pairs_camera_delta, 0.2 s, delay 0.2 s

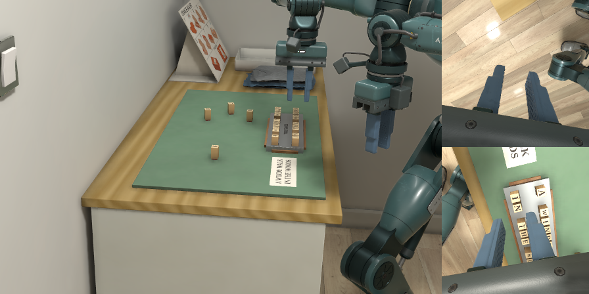R 176 -118 1466, -2 93 35, -99 -6 9, 27. L 285 -6 1166, -2 93 36, 76 -22 61, 27. Base. Camera 562, 2 -93 -36

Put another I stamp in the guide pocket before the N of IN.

R: position x=+0 y=-6 z=-3 rotation rx=+0.1 ry=+0.0 rz=-0.1 | L: position x=+0 y=+0 z=+0
